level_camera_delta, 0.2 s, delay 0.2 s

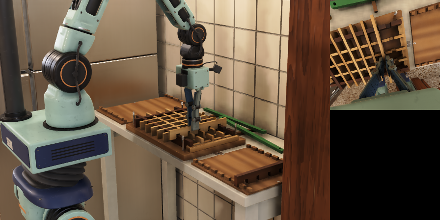R 75 522 1559, 0 100 0, 54 0 -84, 7. Base. Camera 590, -1 29 96, 100 3 0

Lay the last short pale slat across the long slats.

R500518500500500500493
